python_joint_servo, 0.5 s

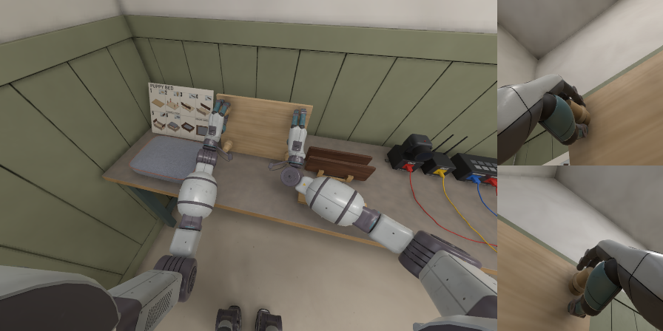R joints 45 36 -63 98 -85 -71 112, 767 -155 1086, 99 -17 -1, 1 0 100, 72, tips 21 11 153, 34 103 154, 10 103 154. L joints 26 3 -1 89 -15 24 22, 829 177 1084, 99 -17 -3, -3 1 -100, 36, tips 21 -34 152, 35 -90 155, 8 -91 156. Torso joints 550. Base. Head 5 50. Camera 128 7 1526, 64 6 -76, 9 -100 0
right.servo_j([0.782, 0.634, -1.092, 1.705, -1.490, -1.241, 1.952])
right.gripper.move(0.072)
right.move_thumb(0.021, 0.011, 0.153)
right.move_index(0.034, 0.103, 0.154)
right.move_middle(0.010, 0.103, 0.154)
left.servo_j([0.447, 0.060, -0.016, 1.547, -0.258, 0.411, 0.384])
left.gripper.move(0.036)
left.move_thumb(0.021, -0.034, 0.152)
left.move_index(0.035, -0.090, 0.155)
left.move_middle(0.008, -0.091, 0.156)
torso.move(0.550)
base.move(0.000, 0.000, 0.000)
head.move(0.086, 0.872)

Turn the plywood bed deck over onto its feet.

right.servo_j([0.708, 0.665, -1.102, 1.907, -1.429, -1.283, 1.783])
right.gripper.move(0.063)
right.move_thumb(0.022, 0.017, 0.153)
right.move_index(0.034, 0.098, 0.155)
right.move_middle(0.010, 0.099, 0.155)
left.servo_j([0.453, 0.046, -0.006, 1.518, -0.258, 0.451, 0.370])
left.gripper.move(0.022)
left.move_thumb(0.025, -0.066, 0.141)
left.move_index(0.031, -0.066, 0.149)
left.move_middle(0.008, -0.067, 0.146)
head.move(0.087, 0.872)
